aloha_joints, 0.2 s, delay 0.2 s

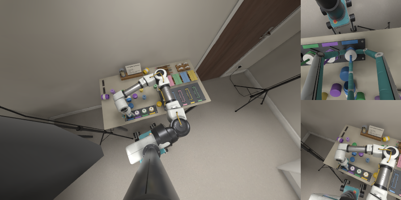R joints 87 16 -98 111 -97 83 -128, 337 66 36, 0 0 -100, 72 70 0, 36, tips 0 -24 200, 21 12 200, -21 12 200. Torso joints 377. Camera 48 -28 1016, 33 -15 -93, -42 -91 0
[1.521, 0.285, -1.704, 1.945, -1.696, 1.455, -2.241, 0.21, 0.000, -0.024, 0.200, 0.021, 0.012, 0.200, -0.021, 0.012, 0.200, 0.377]

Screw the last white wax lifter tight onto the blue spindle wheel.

[1.511, 0.283, -1.696, 1.937, -1.696, 1.468, -2.030, 0.11, 0.000, -0.016, 0.198, 0.010, 0.006, 0.196, -0.008, 0.005, 0.196, 0.377]
